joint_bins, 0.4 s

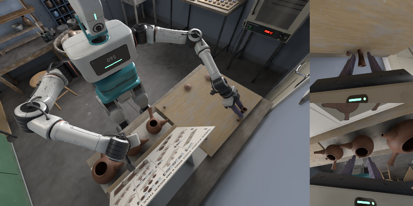R joints 109 25 -120 70 -45 91 54, 465 -156 160, -40 13 -91, -31 -95 0, 45. L joints 83 49 -107 65 -131 42 -109, 701 488 47, 63 32 -71, -46 89 0, 47. Torso joints 369. Base. Camera 758 -133 836, -48 27 -84, 60 80 -9

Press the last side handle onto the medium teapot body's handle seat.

128 128 128 128 128 128 128 90 125 126 128 123 128 125 128 93 128 128 128 128
